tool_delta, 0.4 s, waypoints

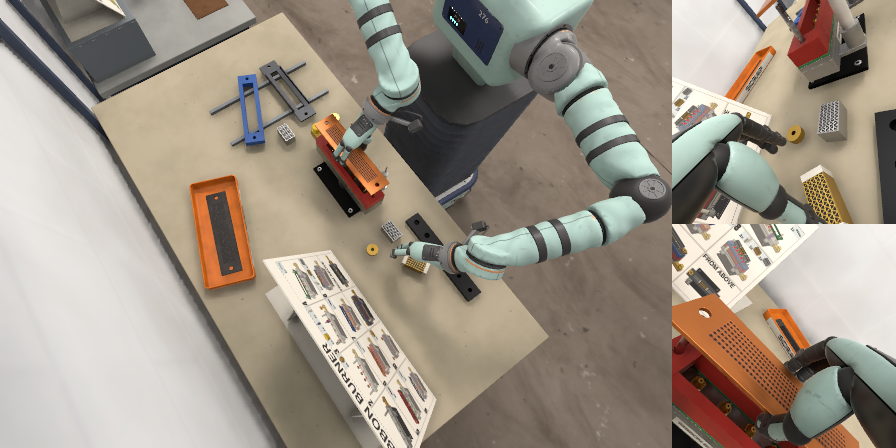R 54 789 427, -8 100 -5, -82 -10 -57, 31, tips 13 17 104, 18 63 105, 3 59 105. L 206 869 210, -1 100 5, 98 2 -22, 79, tips 13 7 104, 18 -84 106, 3 -86 105. Base. Camera 940, 2 95 32, 100 -2 0

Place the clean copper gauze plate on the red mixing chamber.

R500500499500500500485t501514498i500488498m500497499 L497515516497495526499t500500501i500499500m500499500 B500500500
